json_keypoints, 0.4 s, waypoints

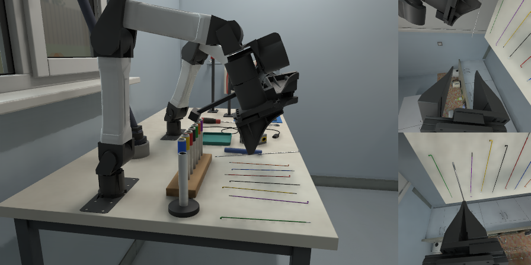R 396 -304 134, 38 5 -93, -9 100 2, 1. L 466 -86 213, 37 -90 -23, 6 27 -96, 48. Camera 402 -955 335, -17 95 -24, 98 18 0
{"right": {"points": [351.1, -310.3, 245.0, 397.1, -314.5, 133.8, 395.3, -294.1, 134.2]}, "left": {"points": [421.3, 22.0, 240.3, 468.1, -76.8, 180.4, 463.8, -95.1, 245.7]}}

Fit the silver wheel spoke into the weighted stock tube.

{"right": {"points": [302.1, -275.1, 285.5, 370.1, -267.9, 186.5, 365.9, -248.4, 187.0]}, "left": {"points": [403.3, -24.2, 236.3, 442.4, -132.7, 188.8, 426.7, -145.4, 253.7]}}
